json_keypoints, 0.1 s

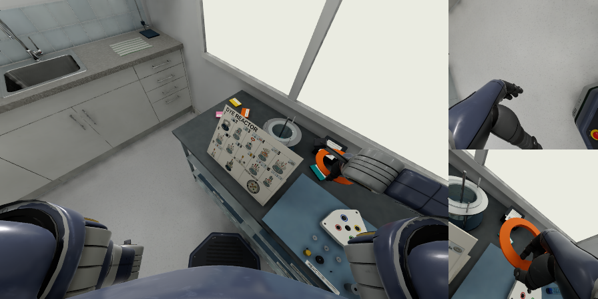R 339 -349 1078, 1 0 -100, 70 -72 1, 9, tips 15 30 124, 15 63 125, 7 45 63, -11 43 55, -22 42 51. L 28 467 574, -38 -44 -81, -38 -72 57, 96, tips 15 12 123, 21 -106 124, 4 -106 125, -13 -107 122, -28 -104 102. Base. Camera 101 2 1550, 57 2 -82, 4 -100 0
{"right": {"points": [338.4, -347.9, 1197.7, 329.3, -338.2, 1077.6, 349.3, -358.9, 1077.9], "thumb": [14.9, 30.2, 124.0], "index": [15.3, 62.5, 124.9], "middle": [6.8, 45.4, 63.1], "ring": [-10.5, 43.3, 55.4], "little": [-22.2, 42.3, 50.5]}, "left": {"points": [74.1, 520.0, 671.1, 6.1, 425.0, 607.0, 50.3, 509.1, 540.4], "thumb": [15.1, 12.0, 123.1], "index": [21.1, -105.7, 124.2], "middle": [4.0, -106.2, 125.3], "ring": [-12.5, -106.9, 121.5], "little": [-28.1, -104.4, 102.2]}, "base": [0.0, 0.0, 0.000]}

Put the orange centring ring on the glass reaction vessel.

{"right": {"points": [382.2, -329.4, 1215.6, 377.2, -323.8, 1095.4, 390.7, -338.5, 1095.8], "thumb": [17.3, 49.9, 117.7], "index": [18.5, 43.2, 117.3], "middle": [6.8, 44.9, 63.3], "ring": [-10.8, 43.6, 55.2], "little": [-21.8, 42.2, 50.5]}, "left": {"points": [74.5, 520.2, 671.1, 6.4, 425.2, 607.0, 50.6, 509.2, 540.4]}}
